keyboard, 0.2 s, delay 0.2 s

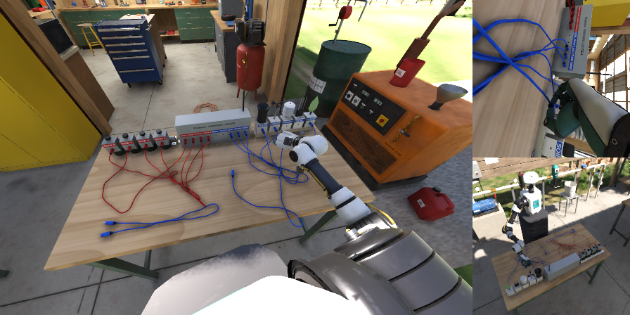R 240 570 591, 26 67 69, -94 0 35, 2, tips 18 35 106, 18 60 107, 7 45 63, -10 43 56, -22 42 51. Base. Head -22 48. Camera 635, 0 75 66, 100 0 0

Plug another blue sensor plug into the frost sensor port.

> d1 x2 B -1 -35 1.0
